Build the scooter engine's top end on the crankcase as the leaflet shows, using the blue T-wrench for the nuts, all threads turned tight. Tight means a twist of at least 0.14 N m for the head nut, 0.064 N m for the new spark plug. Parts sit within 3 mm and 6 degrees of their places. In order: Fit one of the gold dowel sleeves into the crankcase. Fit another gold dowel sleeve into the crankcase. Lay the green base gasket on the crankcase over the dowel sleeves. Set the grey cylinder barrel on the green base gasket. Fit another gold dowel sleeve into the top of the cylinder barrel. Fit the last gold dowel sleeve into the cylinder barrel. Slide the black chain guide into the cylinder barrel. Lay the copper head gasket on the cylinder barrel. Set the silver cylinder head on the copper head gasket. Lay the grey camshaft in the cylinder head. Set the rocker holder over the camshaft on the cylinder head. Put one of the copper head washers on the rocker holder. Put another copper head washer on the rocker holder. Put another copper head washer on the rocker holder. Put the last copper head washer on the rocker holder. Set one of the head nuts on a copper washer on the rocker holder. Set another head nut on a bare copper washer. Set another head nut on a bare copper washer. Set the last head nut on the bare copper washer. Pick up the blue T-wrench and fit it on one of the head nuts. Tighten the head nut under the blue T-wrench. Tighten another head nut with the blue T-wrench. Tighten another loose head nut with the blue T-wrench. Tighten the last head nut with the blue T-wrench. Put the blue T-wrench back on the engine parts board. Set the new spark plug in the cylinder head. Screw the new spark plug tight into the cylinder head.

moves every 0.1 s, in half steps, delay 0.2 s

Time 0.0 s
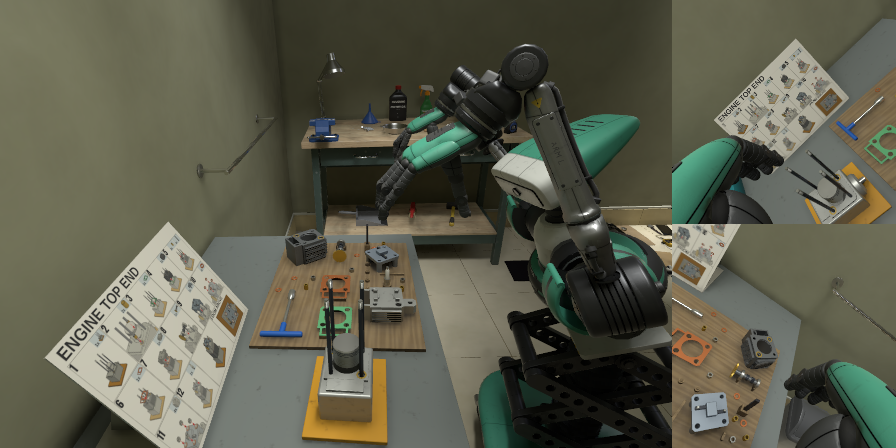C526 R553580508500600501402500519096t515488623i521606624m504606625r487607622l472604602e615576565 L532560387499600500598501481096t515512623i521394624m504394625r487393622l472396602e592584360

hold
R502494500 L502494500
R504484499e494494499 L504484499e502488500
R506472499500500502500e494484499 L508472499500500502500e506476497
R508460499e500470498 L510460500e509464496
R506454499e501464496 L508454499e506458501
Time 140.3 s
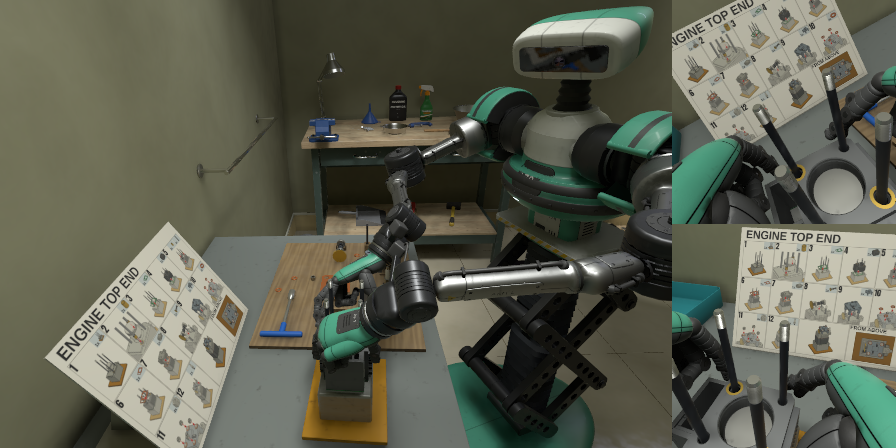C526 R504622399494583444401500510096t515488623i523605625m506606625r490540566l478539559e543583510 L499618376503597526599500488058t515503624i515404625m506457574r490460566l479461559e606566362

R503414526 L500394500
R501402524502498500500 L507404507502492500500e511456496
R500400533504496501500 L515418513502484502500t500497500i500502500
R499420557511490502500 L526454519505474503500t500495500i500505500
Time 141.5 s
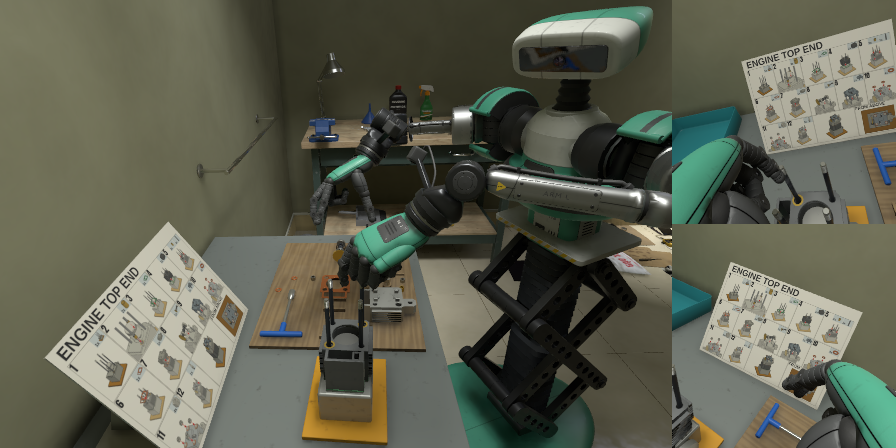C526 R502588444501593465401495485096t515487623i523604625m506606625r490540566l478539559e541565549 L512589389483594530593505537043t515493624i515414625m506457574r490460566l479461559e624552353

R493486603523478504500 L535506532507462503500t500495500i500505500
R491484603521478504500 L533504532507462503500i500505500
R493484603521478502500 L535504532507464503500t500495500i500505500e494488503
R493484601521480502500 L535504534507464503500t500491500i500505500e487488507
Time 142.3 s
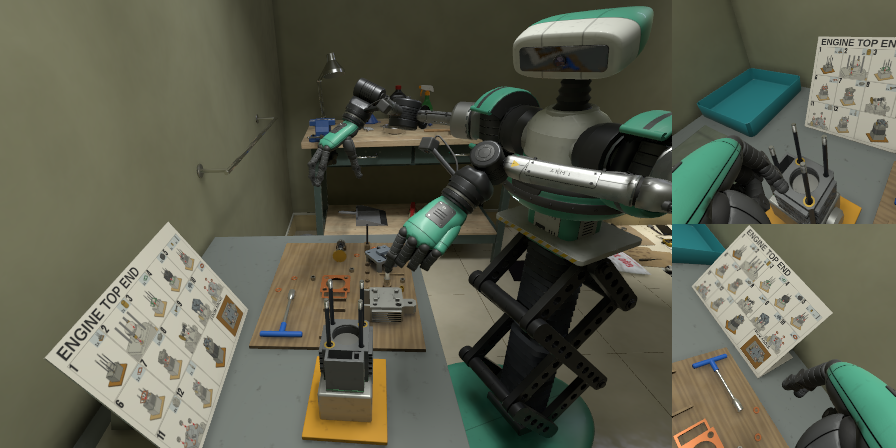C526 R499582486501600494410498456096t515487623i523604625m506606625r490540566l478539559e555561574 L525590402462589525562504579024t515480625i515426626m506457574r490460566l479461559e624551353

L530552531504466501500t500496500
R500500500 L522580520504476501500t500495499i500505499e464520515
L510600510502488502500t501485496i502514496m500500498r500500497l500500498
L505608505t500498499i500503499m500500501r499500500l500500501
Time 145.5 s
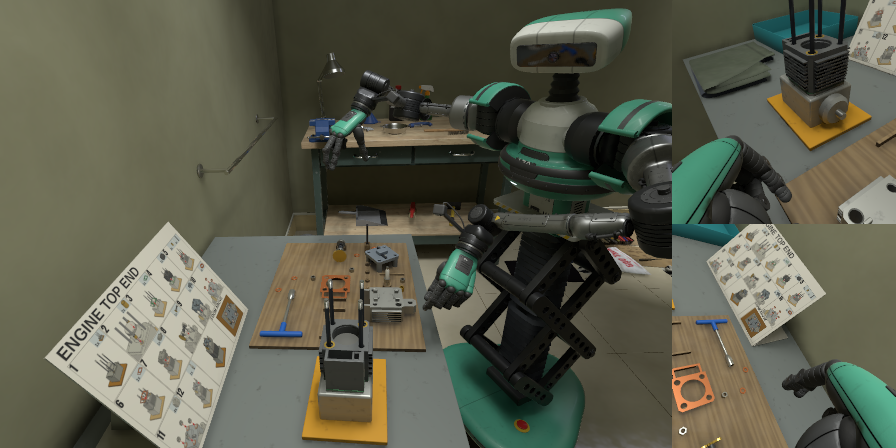C526 R507581516500600500416500446096t515487623i523604625m506606625r490540566l478539559e562560604 L548637435452587514528500596010t515471624i515435625m506457574r490460566l479461559e628568390

B497493502
B498489503
B496479505
B494468508
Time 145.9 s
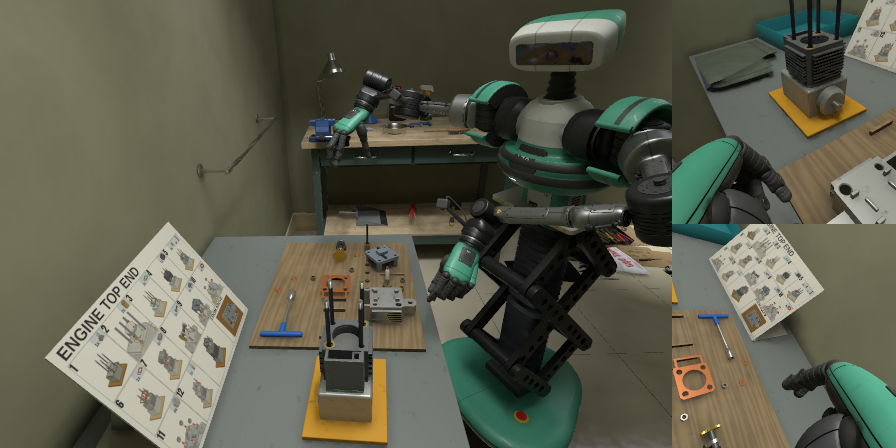C526 R508581519500600500417500445096t515487623i523604625m506606625r490540566l478539559e561560608 L550637439452587514527500596010t515471624i515435625m506457574r490460566l479461559e629568395

B493460510
B492456511
B491455512
B492457512
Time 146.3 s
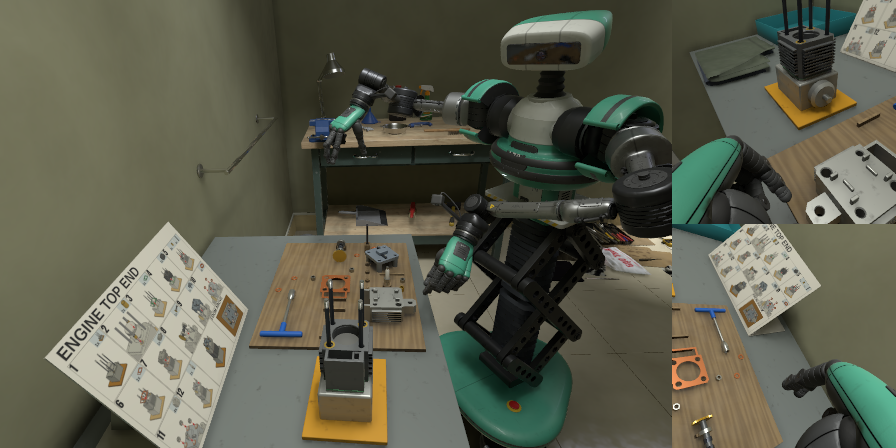C526 R505581531500600500418500443096t515487623i523604625m506606625r490540566l478539559e555560622 L548637451451587513525500597010t515471624i515435625m506457574r490460566l479461559e629568410

B493461510
B494468508
B496478506
B498489503
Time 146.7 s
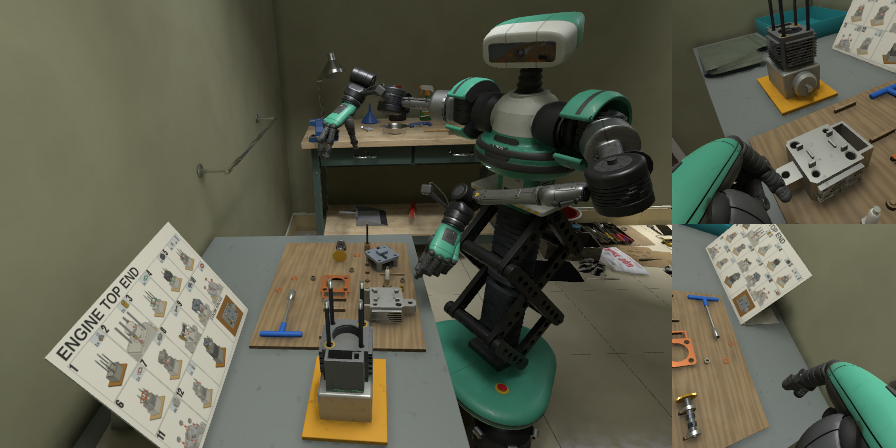C526 R500581544501600500420500440096t515487623i523604625m506606625r490540566l478539559e548560635 L546637465451587511521500598010t515471624i515435625m506457574r490460566l479461559e629568426

hold
hold
hold
hold
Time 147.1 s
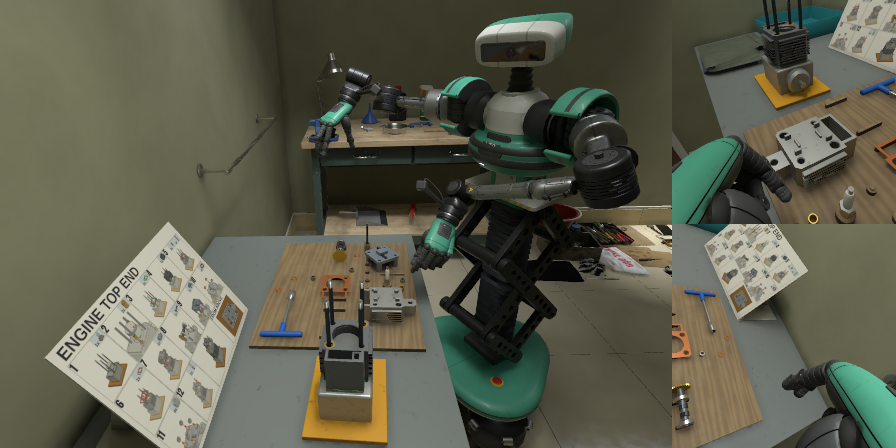C526 R499581546501600500420500439096t515487623i523604625m506606625r490540566l478539559e547560637 L546637469451587510521500598010t515471624i515435625m506457574r490460566l479461559e628568429

hold
hold
hold
L502514491
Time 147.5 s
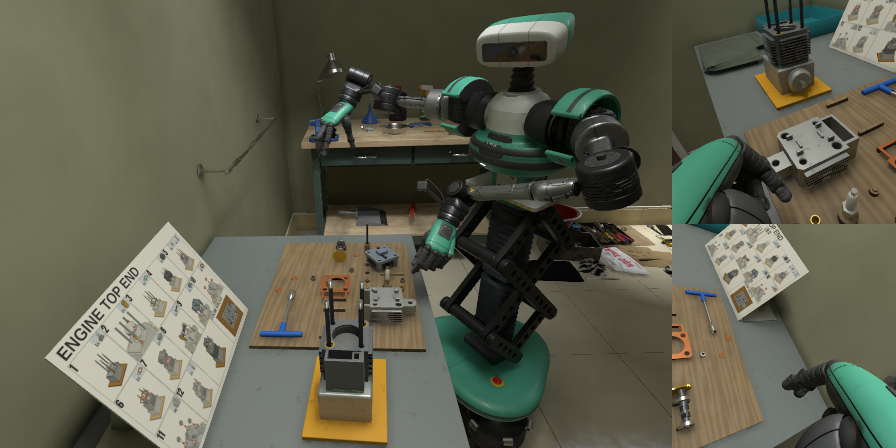C526 R499581547501600500420500439096t515487623i523604625m506606625r490540566l478539559e547560638 L546637469451587510521500598010t515471624i515435625m506457574r490460566l479461559e628568429

L502530487
L502536487
L502532487500498500500
L502520491
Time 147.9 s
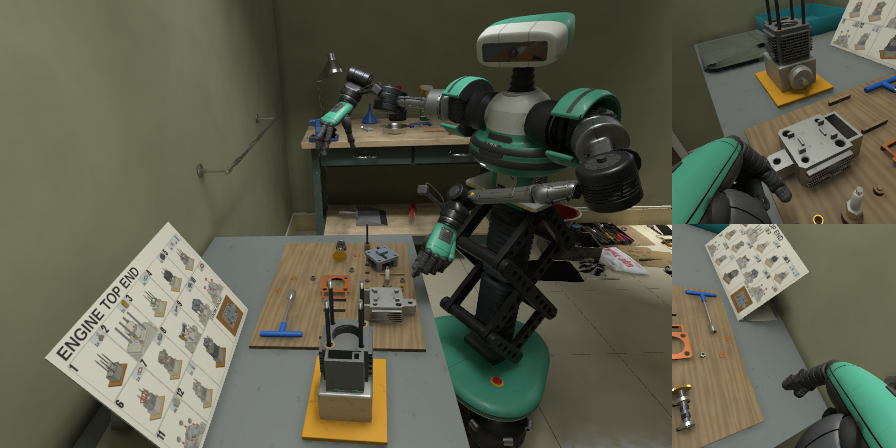C526 R499581546501600500420500439096t515487623i523604625m506606625r490540566l478539559e547560637 L546641467451587511521500598010t515471624i515435625m506457574r490460566l479461559e629571429

hold
hold
hold
hold
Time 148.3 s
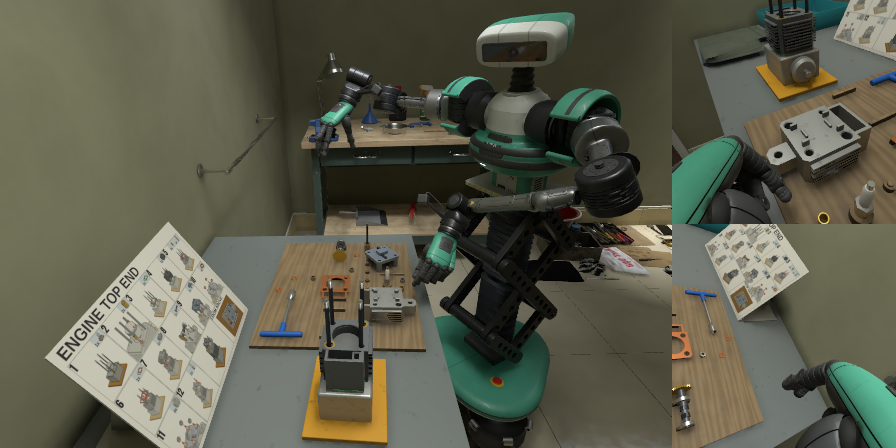C526 R499581546501600500420500439096t515487623i523604625m506606625r490540566l478539559e547560637 L546645465451587510520500598010t515471624i515435625m506457574r490460566l479461559e629572429

hold
L500498502
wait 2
L500500500
hold
L498502500
L485506507500502500500
L472512511e472502513
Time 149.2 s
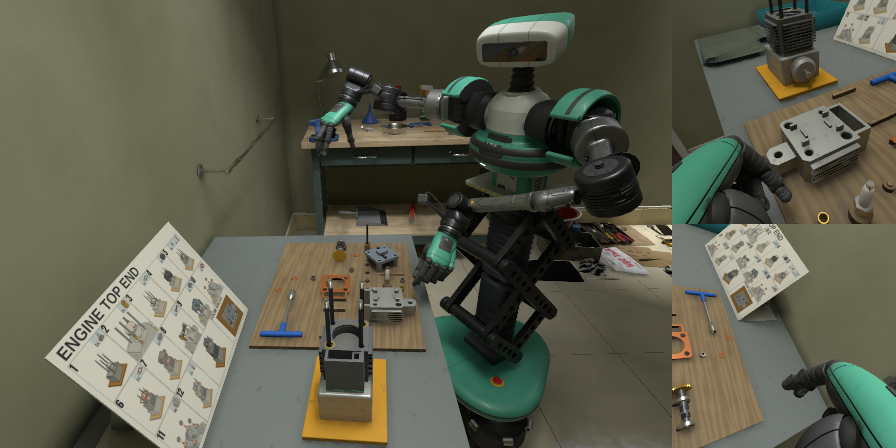C526 R499581546501600500420500439096t515487623i523604625m506606625r490540566l478539559e547560637 L546645466451587510520500598010t515471624i515435625m506457574r490460566l479461559e629572429

L468518514502502498500
L470520512
L481522508
L493522503
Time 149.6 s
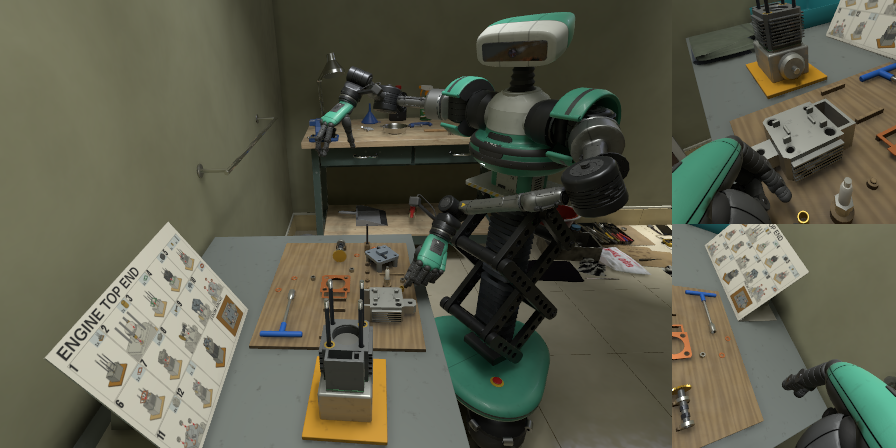C526 R499581546501600500420500439096t515487623i523604625m506606625r490540566l478539559e547560637 L540649468452587512521499598010t515471624i515435625m506457574r490460566l479461559e623573433

L500520500
L502516500
L500508500
hold
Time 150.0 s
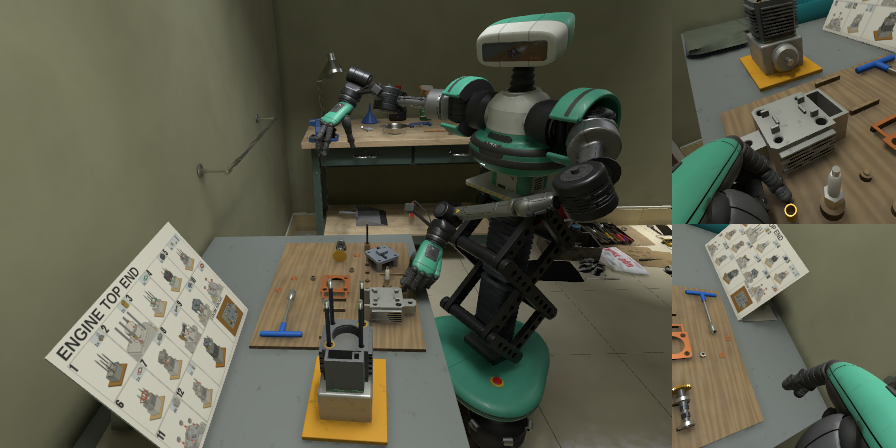C526 R499581546501600500420500439096t515487623i523604625m506606625r490540566l478539559e547560637 L539653469452587512521499598010t515471624i515435625m506457574r490460566l479461559e622576434

hold
Lt500495500i500504500
hold
Lt500495500i500504500
Lt500495500i500504500
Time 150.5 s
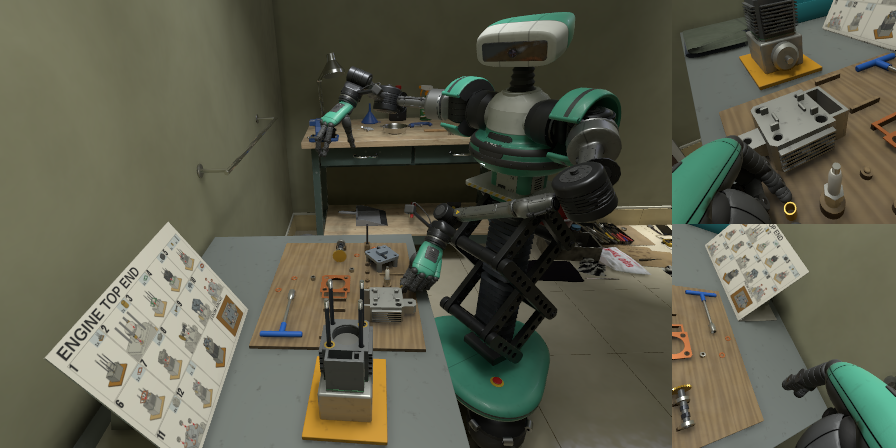C526 R499581546501600500420500439096t515487623i523604625m506606625r490540566l478539559e547560637 L539653469452587512521499598006t515468624i515438625m506457574r490460566l479461559e622576434

Lt500496500i501504500
Lt500495500i501505500
Lt500497499i500503499r500500499
Lt500496498i500504498m500500497r500500497l500500498
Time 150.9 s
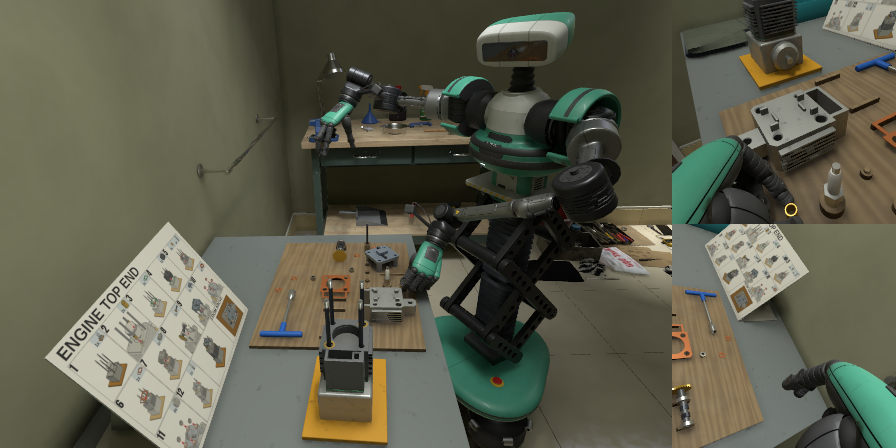C526 R499581546501600500420500439096t515487623i523604625m506606625r490540566l478539559e547560638 L539653469452587512521499598001t515465625i516441626m506457574r490460566l479461559e622576434

Lt500493498i501506498
Lm500500497r500500497l501500497
Lm500500497l501499498
hold
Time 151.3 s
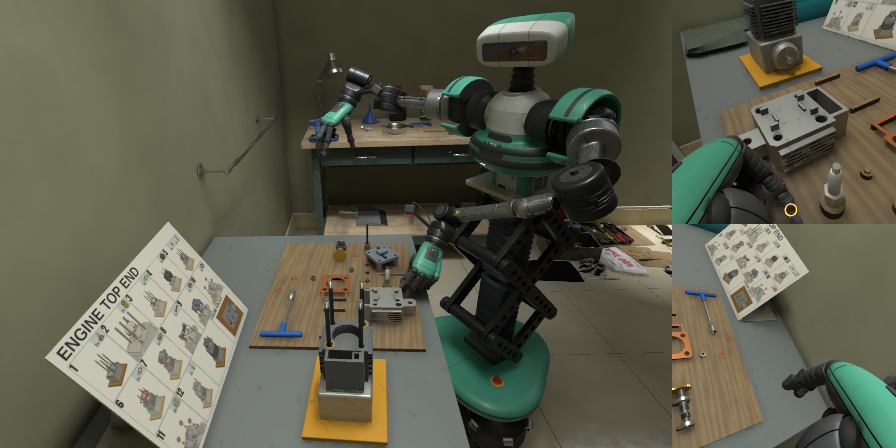C526 R499581546501600500420500439096t515487623i523604625m506606625r490540566l478539559e547560637 L539653469452587512521499598000t515464625i516442625m506456571r490460563l479461557e622576434

Lm500500498r500499498l500499499
hold
L500496500
L500488500
L500478500
L500468500
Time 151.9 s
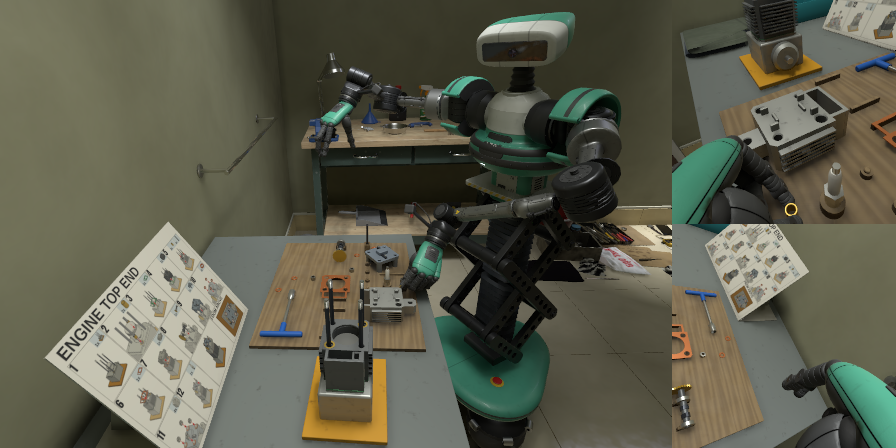C526 R499581546501600500420500439096t515487623i523604625m506606625r490540566l478539559e547560637 L539653469452587512521499598000t515464625i516441626m506456569r490459561l479460555e622576434

L500462498
L500462498
L500472500
hold
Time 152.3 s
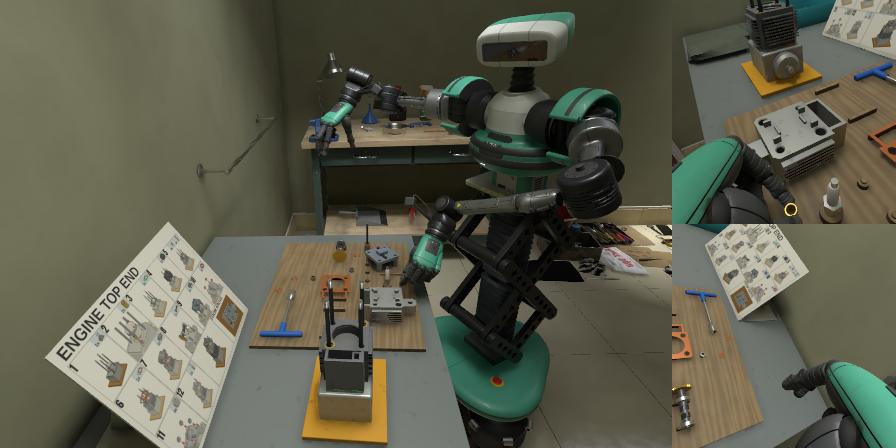C526 R499581546501600500420500439096t515487623i523604625m506606625r490540566l478539559e547560637 L539646468452587511521499598000t515464625i516441626m506456569r490459561l479460555e623573432

hold
L500500500
hold
L499494492
L492484479t502494499
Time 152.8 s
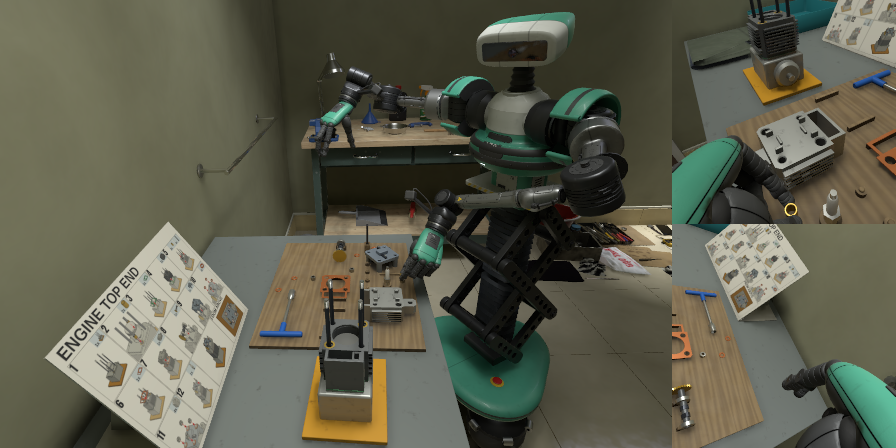C526 R499581546501600500420500439096t515487623i523604625m506606625r490540566l478539559e547560637 L539643469452587512521499598000t515464625i516441626m506456569r490459561l479460555e624572432

L484470460
L479458443500498502500
L475448432
L474444426500498500500e522468488
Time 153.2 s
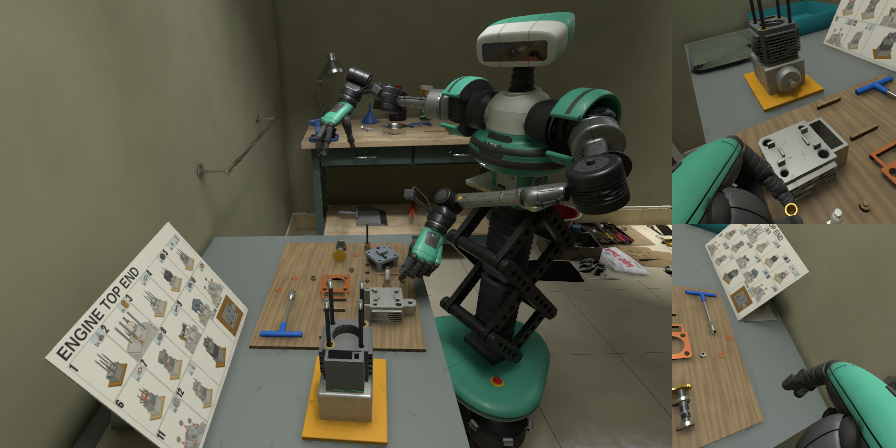C526 R499581546501600500420500439096t515487623i523604625m506606625r490540566l478539559e547560637 L537640464452587511521499598000t516464625i516441626m506456569r490459561l479460555e626571431

L473442422500496500500e519468490
L471442422e520474490
L471442422500496502500e517478493
L471442422e511478496
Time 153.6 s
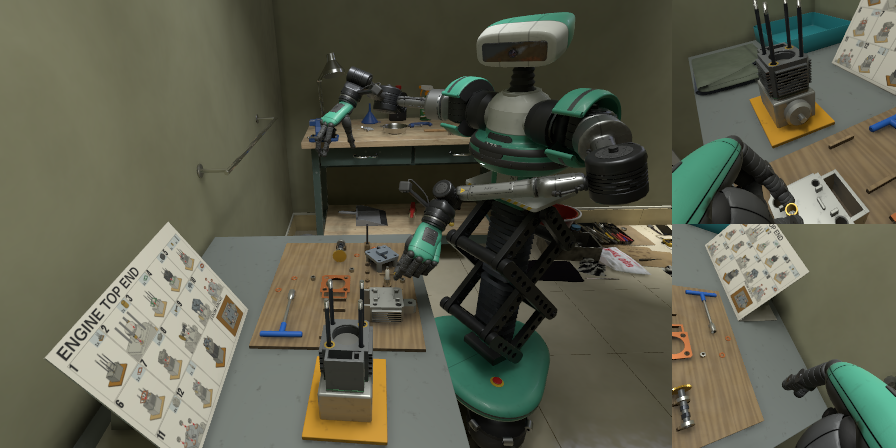C526 R499581546501600500420500439096t515487623i523604625m506606625r490540566l478539559e547560637 L530627446451587510519499598000t516464625i516441626m506456569r490459561l479460555e632563427

L471440422500496500500
L473442422
L473442424500498500500
L471442422500496502500
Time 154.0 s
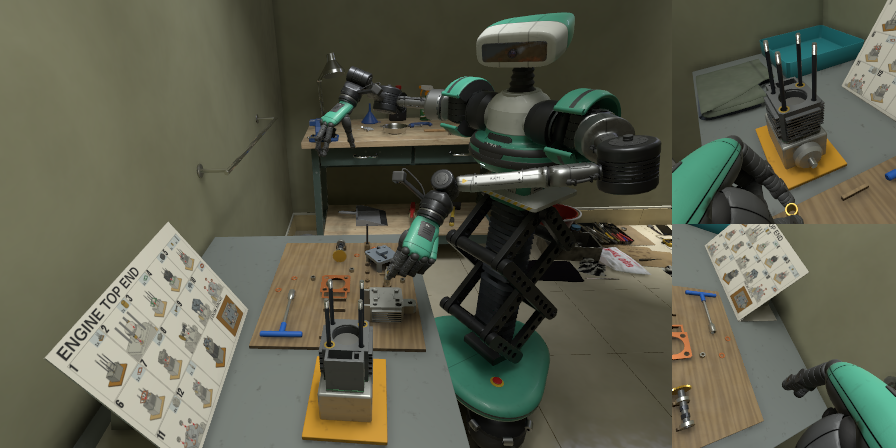C526 R499581546501600500420500439096t515487623i523604625m506606625r490540566l478539559e547560637 L524614429451587509516499599000t516464625i516441626m506456569r490459561l479460555e634559427

L471442422
L471442422e479482508
L473444424500496502500e474480511
L474444428
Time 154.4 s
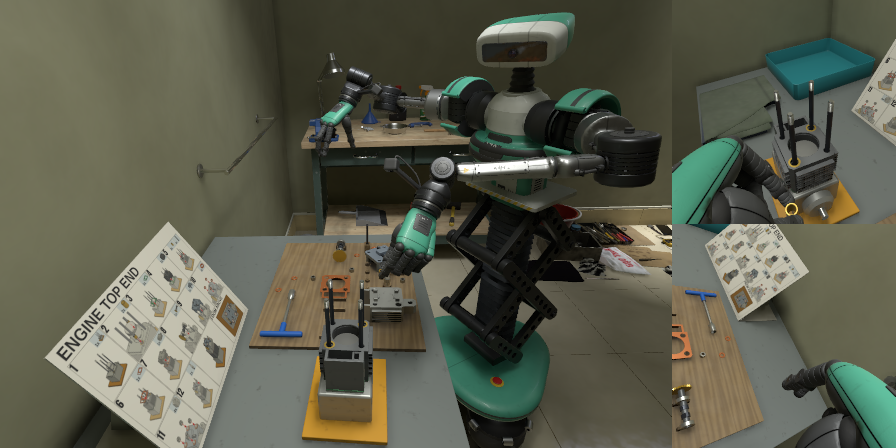C526 R499581546501600500420500439096t515487623i523604625m506606625r490540566l478539559e547560637 L518602412451586509515498599000t516464625i516441626m506456569r490459561l479460555e631556428

L478450439
L483466454498498500500
L490478471
L496490489
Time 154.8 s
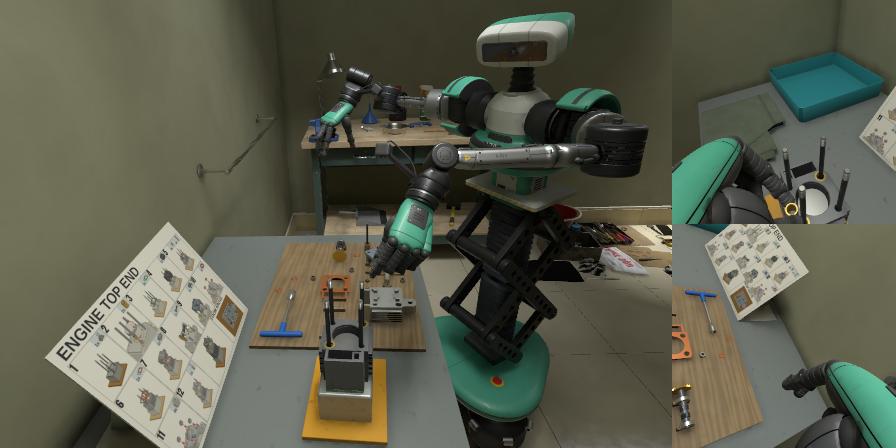C526 R499581546501600500420500439096t515487623i523604625m506606625r490540566l478539559e547560637 L513591397450586509513498599000t516464625i516441626m506456569r490459561l479460555e625553431

hold
hold
hold
L494504501500498498500
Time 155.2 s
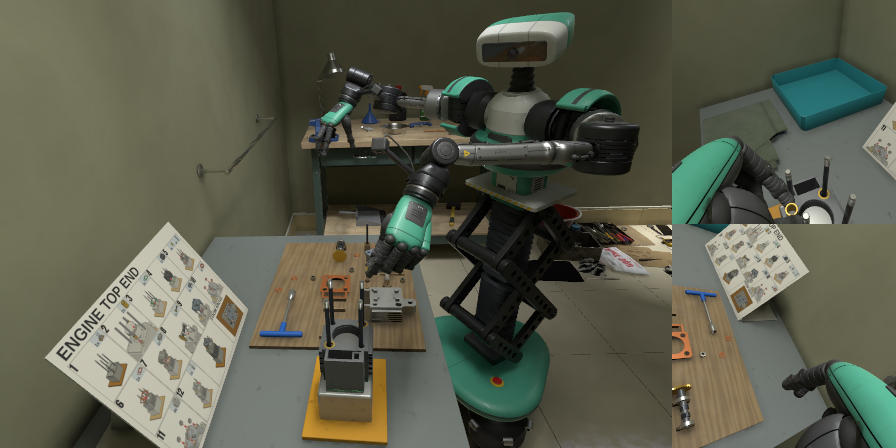C526 R499581546501600500420500439096t515487623i523604625m506606625r490540566l478539559e547560637 L512589395450586508512498599000t516464625i516441626m506456569r490459561l479460555e624553431

L487506505499498496500
L483508505499498496500
L485506505499498496500
L493504503
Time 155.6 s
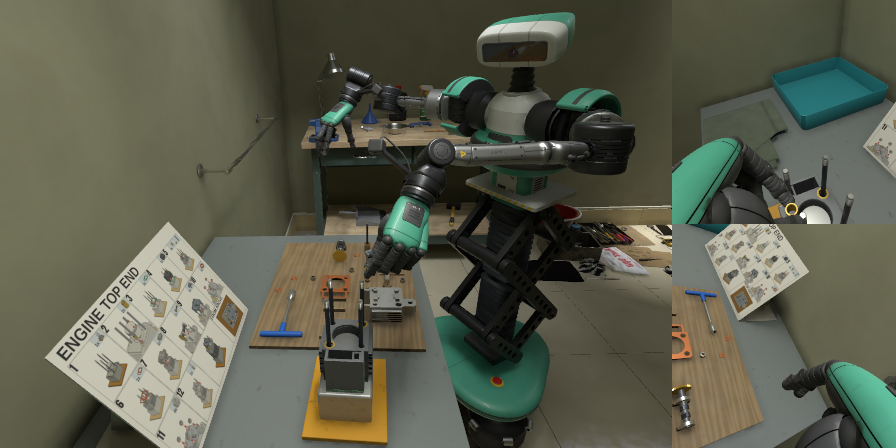C526 R499581546501600500420500439096t515487623i523604625m506606625r490540566l478539559e547560637 L510590395451587507511498599000t516464625i516441626m506456569r490459561l479460555e620553433

hold
L502502498
L499504496
L500506498
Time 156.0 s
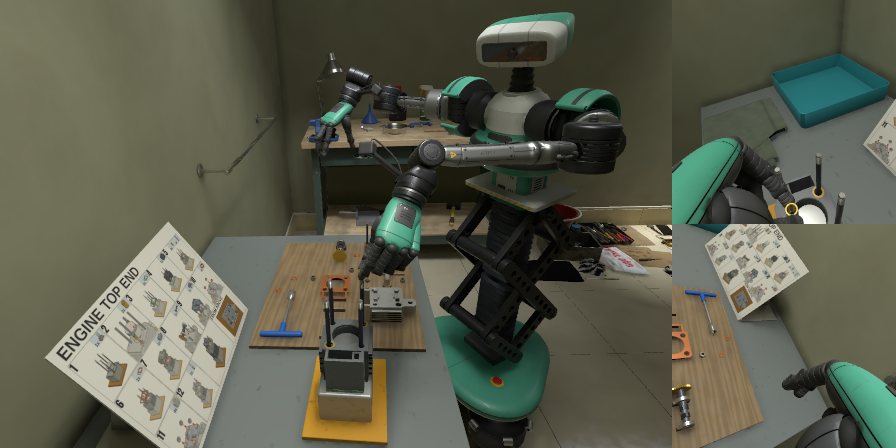C526 R499581546501600500420500439096t515487623i523604625m506606625r490540566l478539559e547560637 L508591396453588507511498599000t516464625i516441626m506456569r490459561l479460555e619553434

L500506498
hold
hold
L500502500
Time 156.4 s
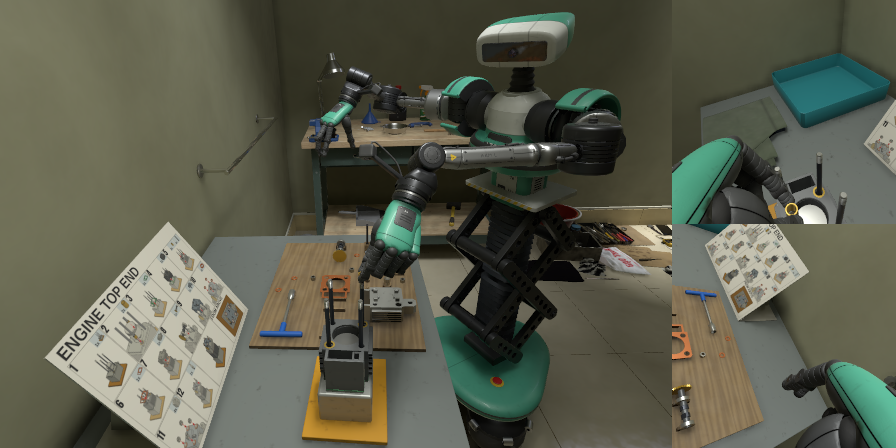C526 R499581546501600500420500439096t515487623i523604625m506606625r490540566l478539559e547560637 L508593395453588507511498599000t516464625i516441626m506456569r490459561l479460555e618554434

L500504500
L500506502
L500508502
L502522500
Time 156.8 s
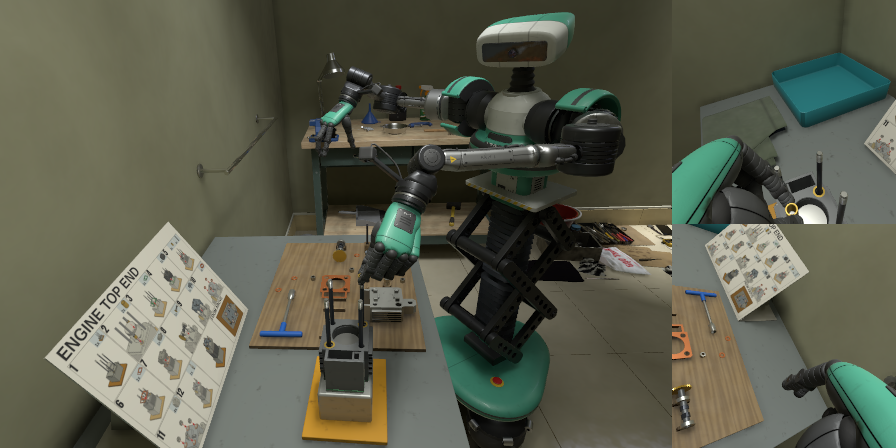C526 R499581546501600500420500439096t515487623i523604625m506606625r490540566l478539559e547560637 L508594395453588507511498599000t516464625i516441626m506456569r490459561l479460555e618554434

L502536500
L502546500
L500552500e498514500
L500554500
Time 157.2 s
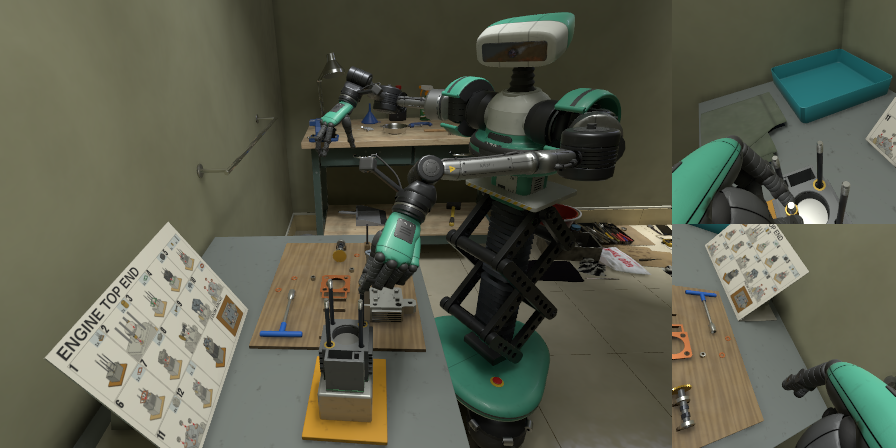C526 R499581546501600500420500439096t515487623i523604625m506606625r490540566l478539559e547560637 L508601395453588507511498599000t516464625i516441626m507456569r490459561l478460555e619557434

L500550502
L502542502
L502532500
L500522500
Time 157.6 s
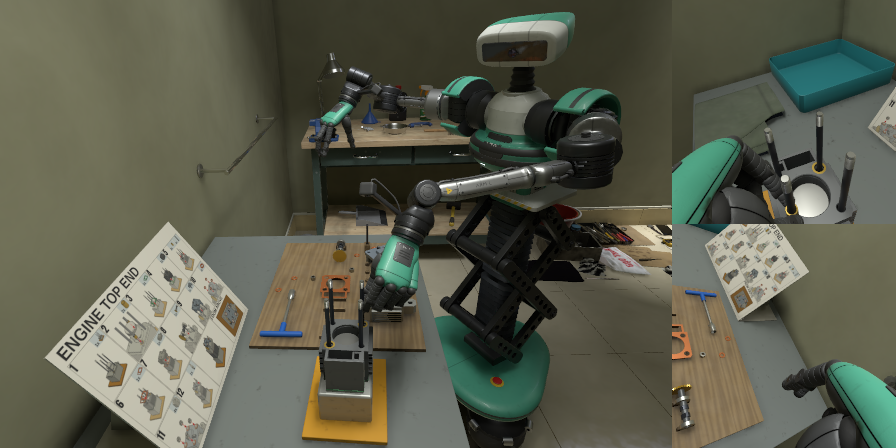C526 R499581546501600500420500439096t515487623i523604625m506606625r490540566l478539559e547560637 L508612395453588507511498599000t516464625i516441626m507456569r490459561l478460555e618561434

L500516502
L500514502
L500514500
hold
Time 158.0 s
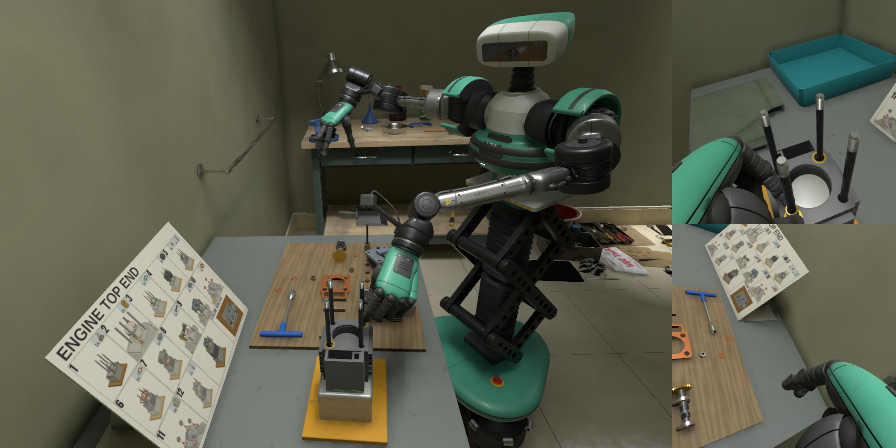C526 R499581546501600500420500439096t515487623i523604625m506606625r490540566l478539559e547560637 L508616395453588507511498599000t516464625i516441626m507456569r490459561l478460555e618563434

Lt500495498i500504499
Lt500498500i500501500
Lt500501500i500499500
Lt500502500
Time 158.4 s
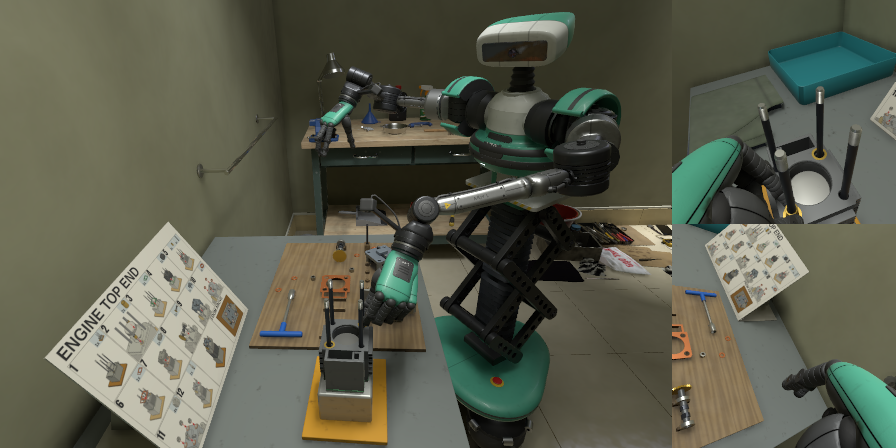C526 R499581546501600500420500439096t515487623i523604625m506606625r490540566l478539559e547560637 L508617395453588507511498599000t516464625i516441626m507456569r490459561l478460555e617563435

Lt500502500i500498500
Lt500502500
Lt500506500i499495500m500500501r500500501l500500501
Lt500507499m500500503r500500502l500500502
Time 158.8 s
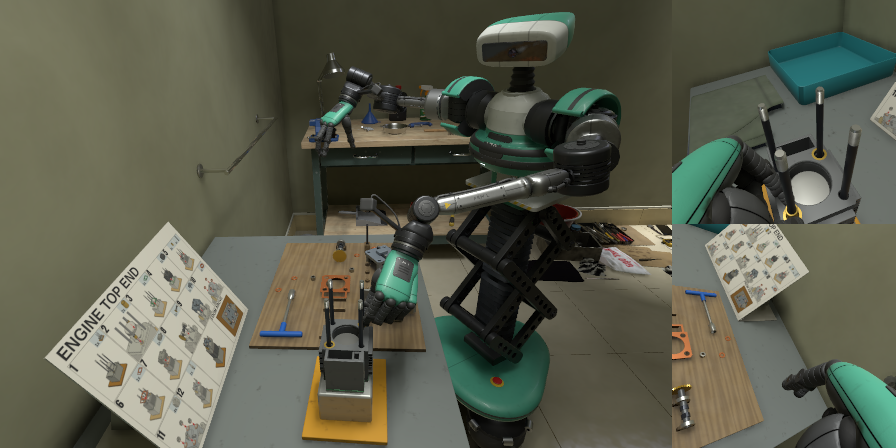C526 R499581546501600500420500439096t515487623i523604625m506606625r490540566l478539559e547560637 L508617395453588507511498599004t516466625i516439626m506456569r490459560l479460555e617563435

Lt500504499m500501503r500500503
Lm500501503l500500502
Lt499500500m500500502r500500502
Li499500499m500499502r500500502
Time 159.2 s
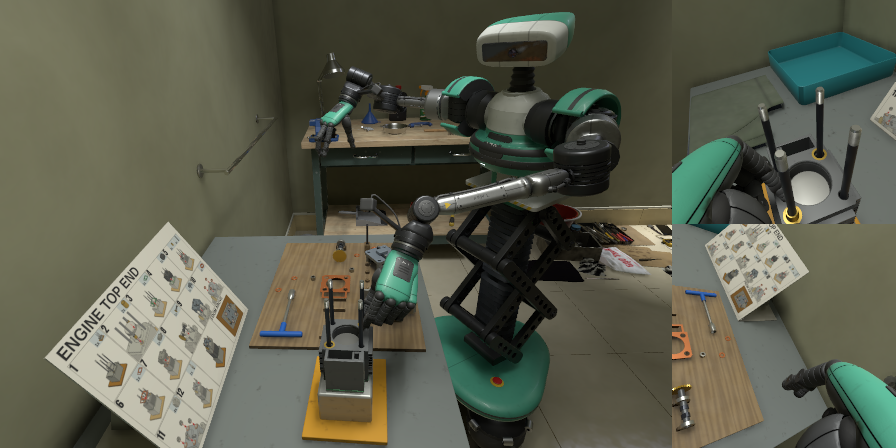C526 R499581546501600500420500439096t515487623i523604625m506606625r490540566l478539559e547560637 L508617395453588507511498599011t516472624i516435626m507457572r490459563l478460557e617563435

Ll500501501
hold
Lr500501501
Ll501501501
hold
L504498499
L516490499
L530480498502500498500
L534466496
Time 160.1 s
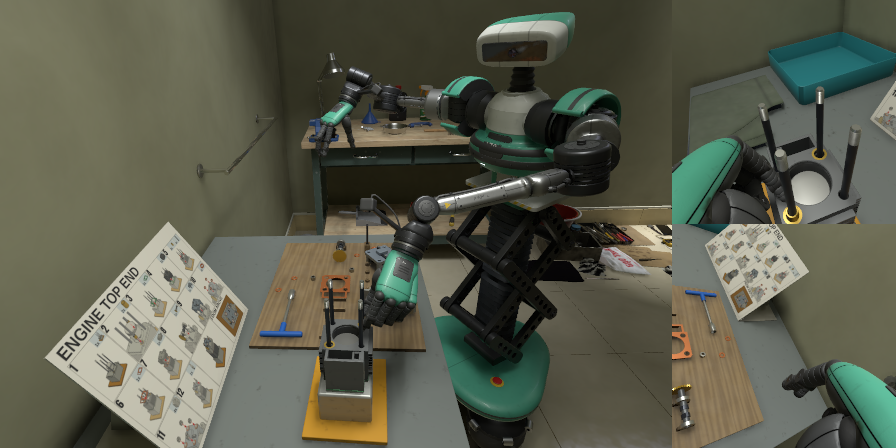C526 R499581546501600500420500439096t515487623i523604625m506606625r490540566l478539559e547560637 L509617395453588507511498599012t515472625i515435625m507456574r490460566l479461560e619563434

L530448496e535472483
L522426498e530464488
L515408501e523462494
L514404518500504498500
